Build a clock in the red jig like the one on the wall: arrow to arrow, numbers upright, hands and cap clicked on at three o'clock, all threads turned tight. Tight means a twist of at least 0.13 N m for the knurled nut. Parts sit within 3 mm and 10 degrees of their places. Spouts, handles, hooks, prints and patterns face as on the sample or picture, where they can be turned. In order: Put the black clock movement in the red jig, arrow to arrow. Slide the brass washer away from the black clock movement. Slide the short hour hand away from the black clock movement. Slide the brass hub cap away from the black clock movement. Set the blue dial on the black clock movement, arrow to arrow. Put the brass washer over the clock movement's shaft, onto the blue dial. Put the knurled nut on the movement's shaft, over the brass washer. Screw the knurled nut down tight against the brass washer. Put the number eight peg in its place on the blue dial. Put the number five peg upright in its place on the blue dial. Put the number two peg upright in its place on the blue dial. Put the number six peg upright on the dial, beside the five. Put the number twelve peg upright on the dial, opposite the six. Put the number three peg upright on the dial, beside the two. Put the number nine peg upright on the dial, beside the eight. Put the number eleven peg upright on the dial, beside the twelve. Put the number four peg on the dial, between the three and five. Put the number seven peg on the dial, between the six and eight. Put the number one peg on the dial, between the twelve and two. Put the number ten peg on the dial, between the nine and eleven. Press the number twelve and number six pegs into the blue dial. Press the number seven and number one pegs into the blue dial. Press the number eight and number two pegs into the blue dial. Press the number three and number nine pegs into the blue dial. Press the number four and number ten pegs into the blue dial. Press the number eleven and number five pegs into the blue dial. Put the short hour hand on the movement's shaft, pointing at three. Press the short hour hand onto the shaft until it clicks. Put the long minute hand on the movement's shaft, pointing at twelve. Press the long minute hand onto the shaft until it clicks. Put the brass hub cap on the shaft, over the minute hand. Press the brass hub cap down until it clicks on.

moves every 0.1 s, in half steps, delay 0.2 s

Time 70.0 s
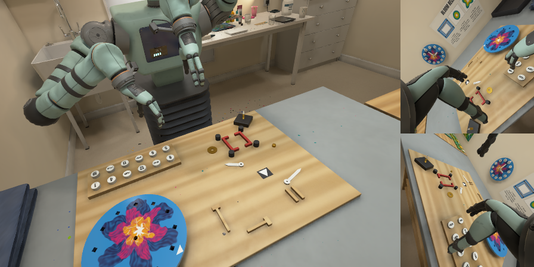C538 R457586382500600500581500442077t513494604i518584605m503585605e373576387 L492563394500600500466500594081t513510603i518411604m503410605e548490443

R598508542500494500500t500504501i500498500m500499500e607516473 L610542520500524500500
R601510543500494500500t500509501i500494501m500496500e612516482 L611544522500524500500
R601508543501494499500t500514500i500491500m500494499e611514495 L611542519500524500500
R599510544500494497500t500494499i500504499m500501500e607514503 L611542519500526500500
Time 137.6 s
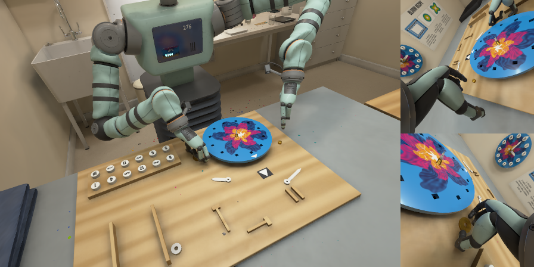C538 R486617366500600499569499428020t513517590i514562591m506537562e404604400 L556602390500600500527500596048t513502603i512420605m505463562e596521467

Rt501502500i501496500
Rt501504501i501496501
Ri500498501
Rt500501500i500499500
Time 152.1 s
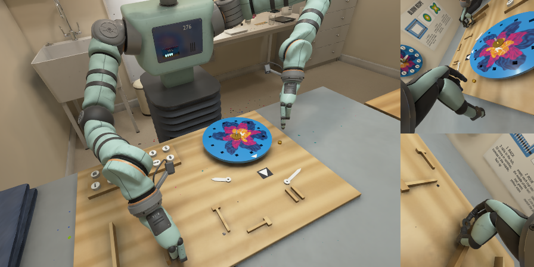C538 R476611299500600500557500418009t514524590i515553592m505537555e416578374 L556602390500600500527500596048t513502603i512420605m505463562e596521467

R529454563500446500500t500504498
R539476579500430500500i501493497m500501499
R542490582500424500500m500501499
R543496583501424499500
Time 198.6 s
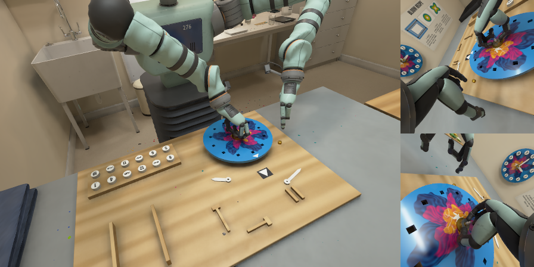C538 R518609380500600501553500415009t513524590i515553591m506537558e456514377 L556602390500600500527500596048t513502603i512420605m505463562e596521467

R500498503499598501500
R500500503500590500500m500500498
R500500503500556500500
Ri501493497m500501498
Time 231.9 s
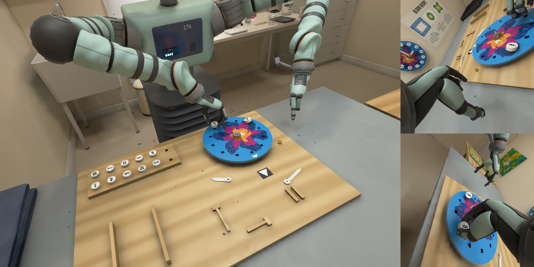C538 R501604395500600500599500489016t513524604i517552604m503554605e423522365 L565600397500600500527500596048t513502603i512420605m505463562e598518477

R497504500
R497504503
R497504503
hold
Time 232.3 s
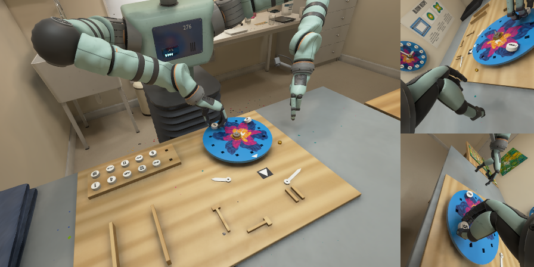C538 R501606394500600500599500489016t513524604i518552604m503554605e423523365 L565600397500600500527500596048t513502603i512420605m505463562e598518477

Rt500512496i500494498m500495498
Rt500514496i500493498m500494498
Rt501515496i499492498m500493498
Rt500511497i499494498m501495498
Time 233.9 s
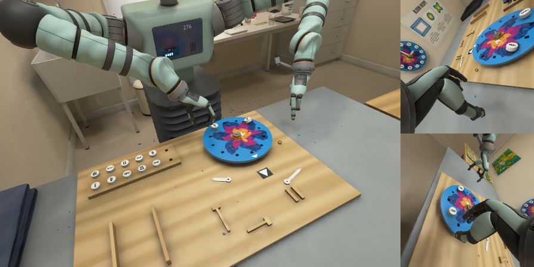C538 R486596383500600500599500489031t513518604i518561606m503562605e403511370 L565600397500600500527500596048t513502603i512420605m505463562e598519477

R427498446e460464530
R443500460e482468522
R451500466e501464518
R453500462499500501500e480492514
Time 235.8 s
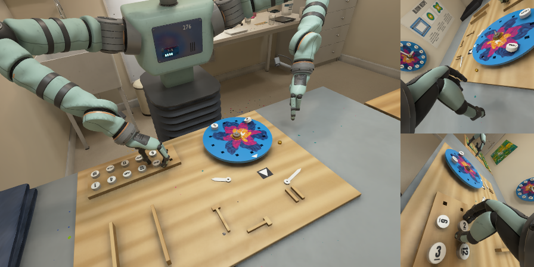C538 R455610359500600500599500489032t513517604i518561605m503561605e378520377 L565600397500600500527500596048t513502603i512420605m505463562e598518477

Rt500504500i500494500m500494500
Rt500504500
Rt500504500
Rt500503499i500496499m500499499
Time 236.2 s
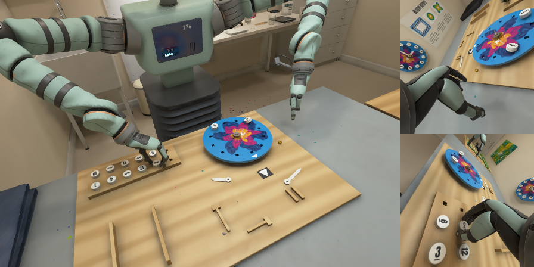C538 R456610359500600500599500489022t513522604i518557606m503556606e378520377 L565600397500600500527500596048t513502603i512420605m505463562e598518477

Rt500509497i499492497m501497498
Rt501515495i499489496m501495497
Rt501515495i499489496
R500488503t501513496i500491497
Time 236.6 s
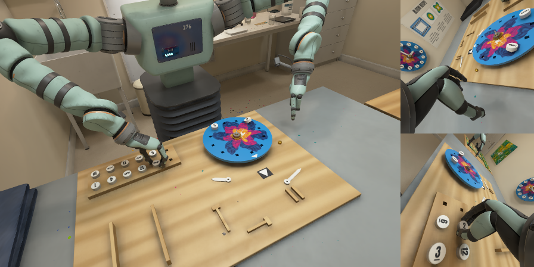C538 R455610359500600500599500489017t513524604i518553605m503554605e378520377 L565600397500600500527500596048t513502603i512420605m505463562e598518477

R500468503t501510498i500492498m500496499
R511446503500510500500e490478512
R530432505500526500500i499493498e504470507
R545444507501540501500t501512497i499493498e514486495
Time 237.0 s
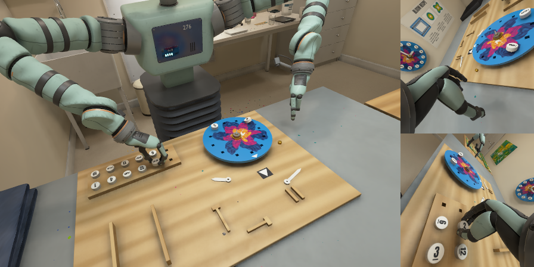C538 R456606359500600500599500488017t513524604i518553605m504554605e377517379 L565600397500600500527500596048t513502603i512420605m505463562e598518477

R555470509501550501500t501513496i499492498m500495499e523518478
R561490509500556500500t502516495i499490497m500495498
R569496506499564499500m500494498
R579496508497572497500
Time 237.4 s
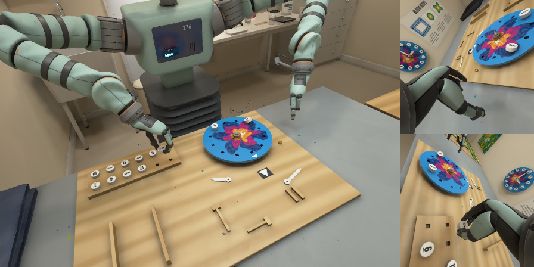C538 R464597361499600501593502463017t513524604i518553606m503554605e379517377 L565600397500600500527500596048t513502603i512420605m505463562e598518477

R586496510497576497500
R586496510499578499500e647502463
R585498511500578500500e662490482
R583498512500578500500e664486502
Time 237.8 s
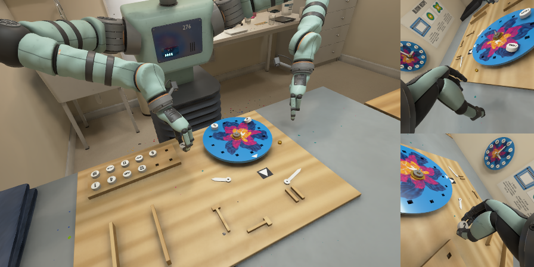C538 R483597362500600500556500417016t513524604i518553606m503553605e408521366 L565600397500600500527500596048t513502603i512420605m505463562e598518477

R577506512500574500500e655492519
R568520510500566500500
R545530507499544499500
R518532502499518499500
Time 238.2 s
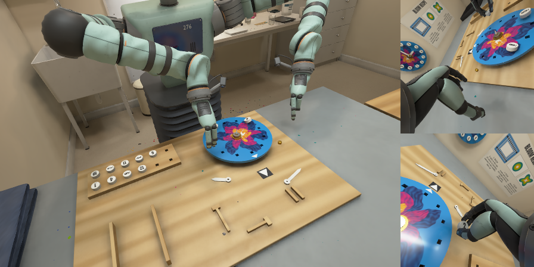C538 R500597363500600500509500400016t513524604i518553606m503553605e434519367 L566600397500600500527500596048t513502603i512420605m505463562e598518477

R500524500
Rt501512496i500492497m501496498
R496500501500500500500t500510497i500493498m501496499
hold
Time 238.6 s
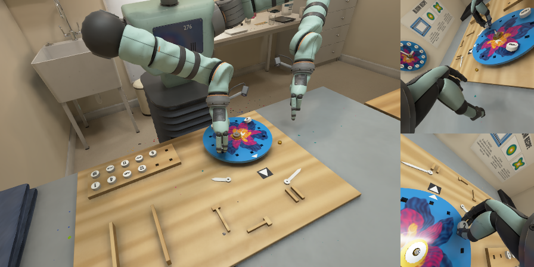C538 R506604364500600500489500401016t513524604i518553606m503553605e446523370 L565600397500600500527500596048t513502603i512420605m505463562e598518477

hold
R499498501t501511497m500496498
R499500501
R499502501
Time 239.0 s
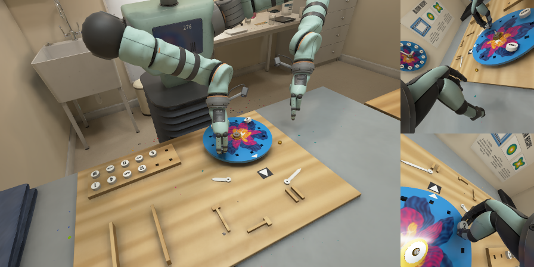C538 R506604364500600500489500401017t513524604i518553606m504554606e446523370 L566600397500600500527500596048t513502603i512420605m505463562e598518477

R497504500
R497504500
R499502501
R497502503t502512497i499492498
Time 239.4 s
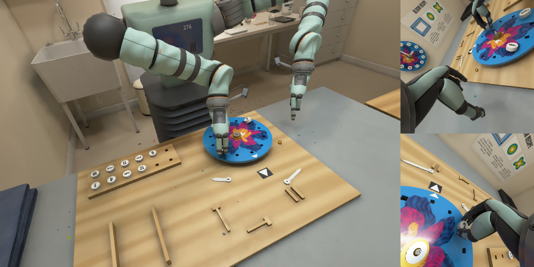C538 R506606364500600500489500401017t513524604i518553606m504554605e447524370 L565600397500600500527500596048t513502603i512420605m505463562e598518477

Rt502514496i499491497m500495498
Rt502515495i499490496m500494498
Ri499489496
Rt502514496i499491497m500495498
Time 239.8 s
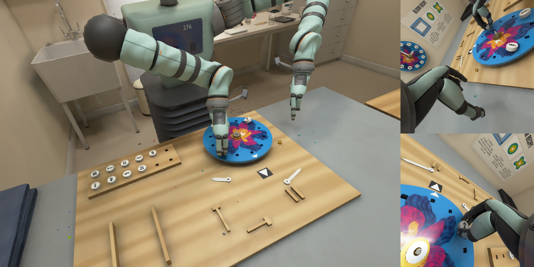C538 R506606364500600500489500401016t513524604i518553606m503554605e447525370 L566600397500600500527500596048t513502603i512420605m505463562e598518477

Rt501506498i500496499m500498499
R499496501t500499500i500500501m500501500
Rt500499500i500501500
R497494500t500498500i500501500m500502500
R496480501t500498500i500502499m500502500
R494460503500498500500t500496500i500504500m500504500
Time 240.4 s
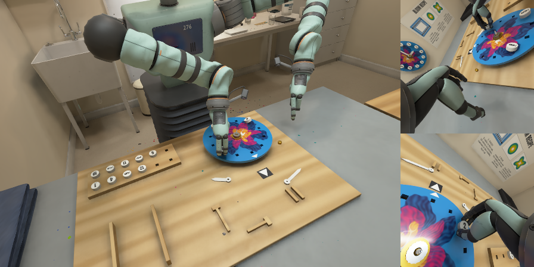C538 R506606364500600500489500401020t513523604i518555606m503555605e447524370 L565600397500600500527500596048t513502603i512420605m505463562e598518477

R472454505500480500500t500495500i500507500m500506500
R439460508500458500500
R411474510500440500500
R398488511500428500500
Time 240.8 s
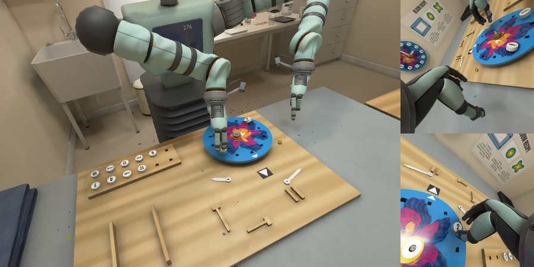C538 R502599365500600500500500400029t513518604i518560606m503560605e436519368 L566600397500600500528500596048t513502603i512420605m505463562e598518477

R392496514500424500500
R391500515501422501500
R392500514501422501500
R392500514501422501500
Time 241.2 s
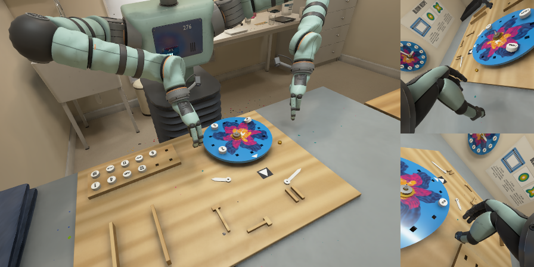C538 R483596367500600499545499411032t513517604i518562606m503562605e408520366 L565600397500600500528500596048t513502603i512420605m505463562e598518477

R398508514501426501500
R406520514503432500500
R435536507501452499500e456490538
R469548499501476499500
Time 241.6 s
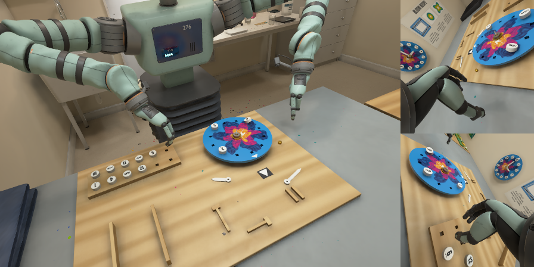C538 R457598370499600500590501456032t513517604i518562606m503562605e369519384 L565599397500600500527500596048t513502603i512420605m505463562e598518477

R489550500501492501500
R499540501
R500522503
hold
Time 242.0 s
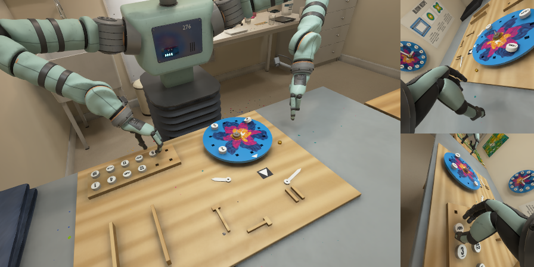C538 R451608370500600500596500472032t513517604i518562606m503562605e369522383 L565600397500600500527500596048t513502603i512420605m505463562e598518477

hold
hold
Ri499499499
hold
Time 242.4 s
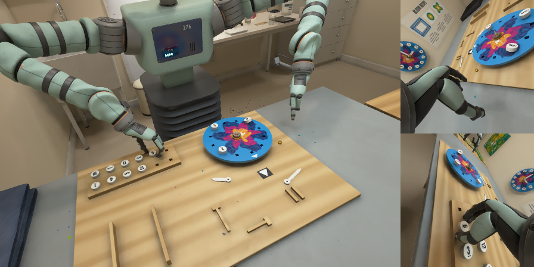C538 R451610371500600500596500472032t513517604i518562606m503562605e369523383 L565600397500600500527500596048t513502603i512420605m505463562e597518477

Rt500503500i499495500m501496500
Rt500508500i500494500m501495500
Rt500504500i500496500m500495500
Rt500503500i500495500m500495500
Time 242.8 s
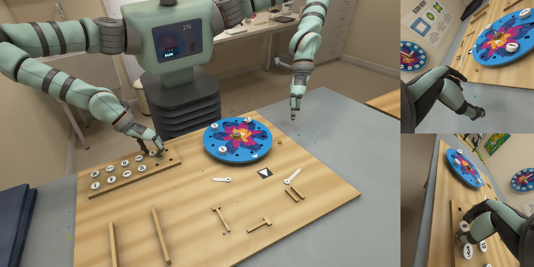C538 R451610371500600500596500472029t513518604i517559605m503560605e369523383 L565600397500600500527500596048t513502603i512420605m505463562e597518477

Rt500503500i500496500m500495500
hold
Rt499500500i500499500m500499500
Rt500506499i500496499m500498499
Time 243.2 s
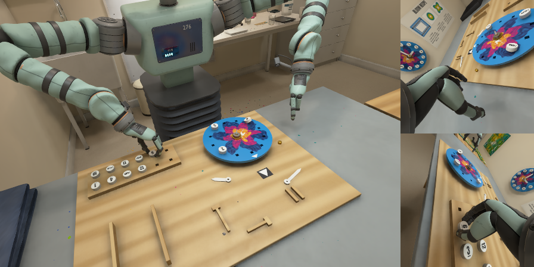C538 R451610371500600500596500472019t513523604i517554605m504554605e369523383 L565600397500600500527500596048t513502603i512420605m505463562e597518477

Rt501512496i500493497m500496498
Rt502516495i500491497m500495498
R499494501
R500476503t501511497
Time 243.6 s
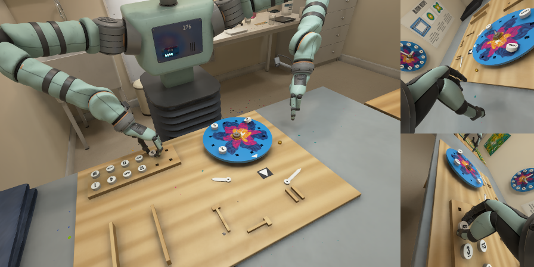C538 R451610371500600500596500472016t513524604i518553605m503554605e369523383 L565600397500600500527500596048t513502603i512420605m505463562e597518477

R505454506t500509498i499493499
R521436513
R546434525
R575458542i500494498
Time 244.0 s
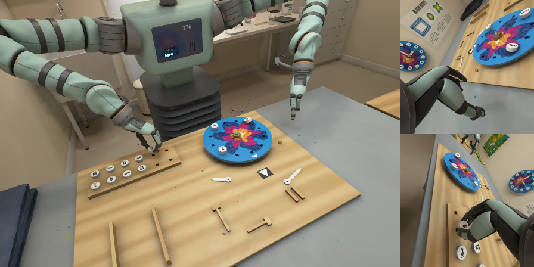C538 R453602372500600500596500472017t513524604i518553605m503554605e368519385 L565600397500600500527500596048t513502603i512420605m505463562e598518477

R598484551t501512497i500493498
R606496554t501514496i500492497m500495498e612516427
R606498557t501515495i499491496e625516437
R604498558e627518448
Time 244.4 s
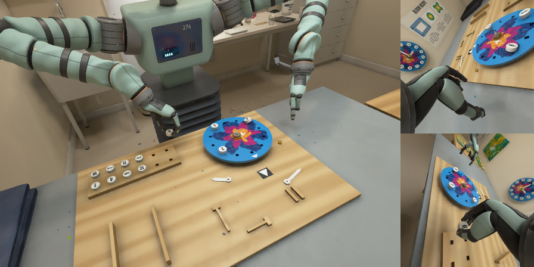C538 R472597381499600500596501472016t513524604i518552605m503554605e385519373 L565600397500600500527500596048t513502603i512420605m505463562e598518477

R604496558i499491497m501494498e633518463
R604496558e636516478
R599502555e630518492
R585514546e612526502
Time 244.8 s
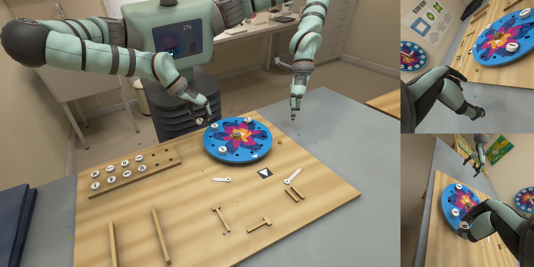C538 R496597394499600500596501472016t513524604i517553605m503554605e415522365 L565600397500600500527500596048t513502603i512420605m505463562e598518477

R563526534e581534504
R531532518e544538503
R508530506e511536497
R499516501t500511497i500492498m500495498e501520499
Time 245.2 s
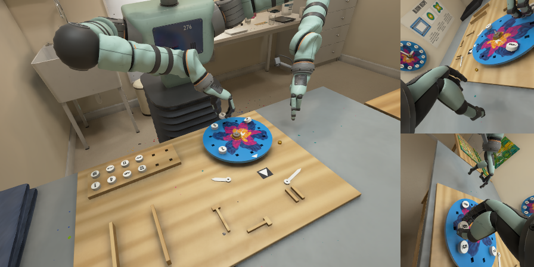C538 R510602401499600500596501472016t513524604i517553605m504554605e434528365 L566600397500600500527500596048t513502603i512420605m505463562e598518477

Rt500509497i500494498
Rt500510498
hold
hold
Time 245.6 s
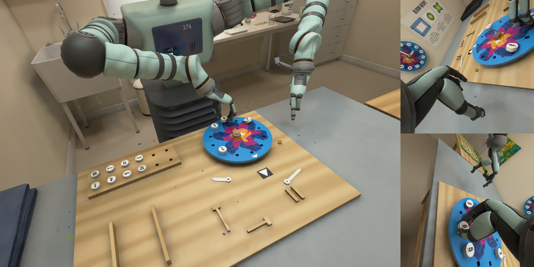C538 R510604402500600500596500472017t513524604i518552605m503554605e434530365 L565600397500600500527500596048t513502603i512420605m505463562e597518477

R497500500
R497502500
R497504500
R496504501
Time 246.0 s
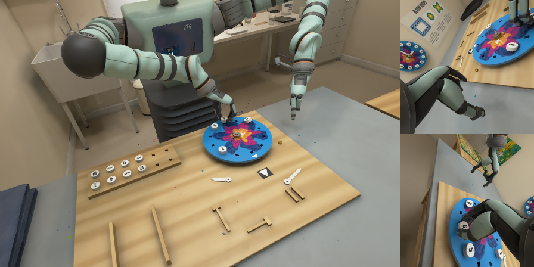C538 R510605401500600500596500472017t513524604i518552605m503554605e434531365 L565600397500600500527500596048t513502603i512420605m505463562e598518477

R497504503
R499502501
Rt501512496i500493498
Rt501514496
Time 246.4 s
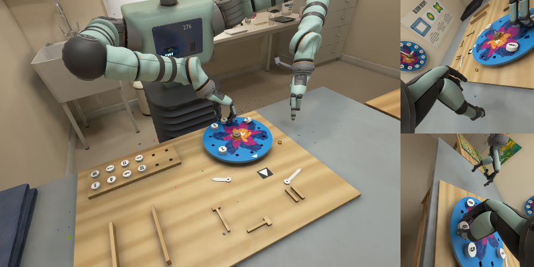C538 R510606401500600500596500472017t513524604i517552605m503553605e434532365 L565600397500600500527500596048t513502603i512420605m505463562e597518477

R499500501t501515495i500491497m500495498
Rt501515495
Rt501510497i499494498m500496499
Rt500502500i500499500m500499500
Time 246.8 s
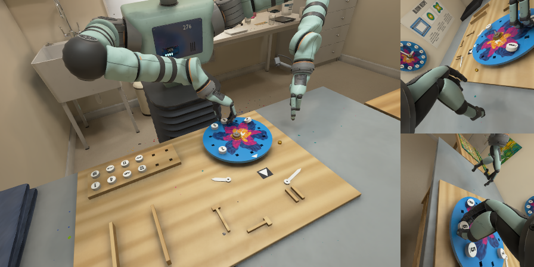C538 R510606401500600500596500472016t513524604i518552605m503553605e434532365 L565600397500600500527500596048t513502603i512420605m505463562e597518477

R499496501t500499500i500501500m500501500
R496494501t500499500i500502500m500502500
R496488501t500499500i500502500m500502500
R496470501t500498500i500503500m500503500
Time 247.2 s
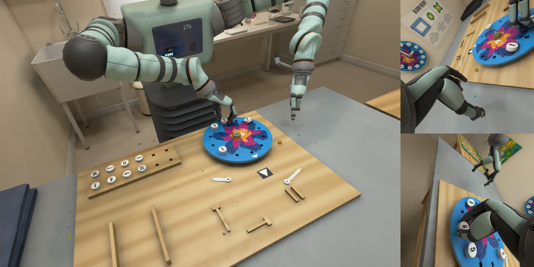C538 R510606401500600500596500472020t513522604i518554605m503555605e434532365 L566600397500600500527500596048t513502603i512420605m505463562e597518477

R486456494t500495500i500506500m500506500
R457456472i500506500
R428466450
R407482436e378474502
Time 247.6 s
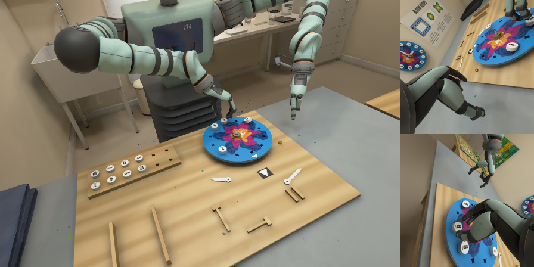C538 R506599399500600500596500472029t513518604i518559605m503560605e427526365 L566600397500600500527500596048t513502603i512420605m505463562e597518477

R397494429i500501500e371480515
R396498428e372482527
R396498428e377482539
R397498429e387478549
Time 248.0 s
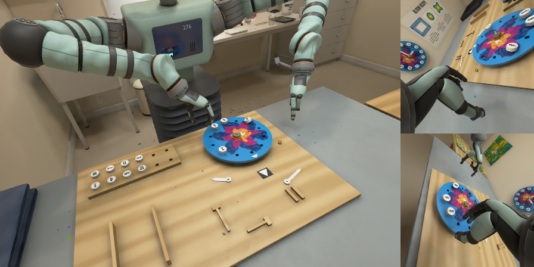C538 R488597385500600500596500472031t513517604i518561605m503561605e406522366 L565600397500600500528500596048t513502603i512420605m505463562e598518477

R397498429e405476554
R399498428
R400500429
R404514434
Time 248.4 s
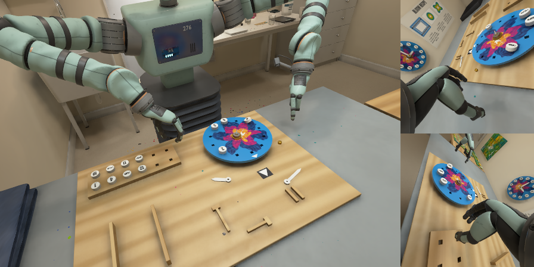C538 R463596367501600500596500472032t513517604i518561605m503561605e376516380 L565599397500600500527500596048t513502603i512420605m505463562e597518477

R420528444
R453542468
R481550488
R494544497
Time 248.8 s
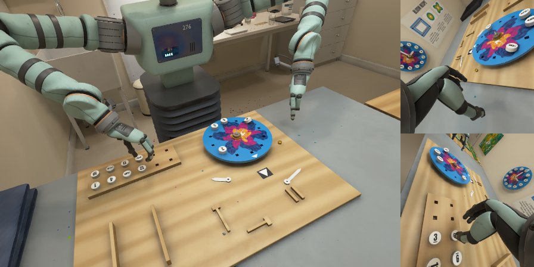C538 R446603355501600501596500472032t513517604i518561605m503561605e368518385 L565599397500600500527500596048t513502603i512420605m505463562e597518477

R500530503
R500514503
hold
hold
